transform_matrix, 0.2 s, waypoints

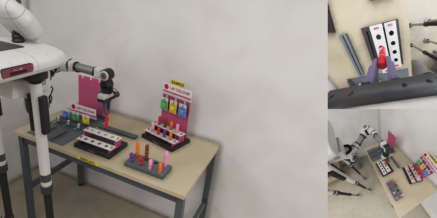R 585 -159 237, 1 0 -100, -100 0 -1, 20. Base. Camera -721 -1113 948, 84 38 -39, 44 -89 8
matrix: 0.000 -1.000 0.005 0.585 -1.000 0.000 0.001 -0.159 -0.001 -0.005 -1.000 0.237; gripper: 0.020
base: 0.000 0.000 0.000

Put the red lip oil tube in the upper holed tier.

matrix: 0.001 -1.000 0.003 0.590 -1.000 -0.001 0.004 -0.095 -0.004 -0.003 -1.000 0.229; gripper: 0.000
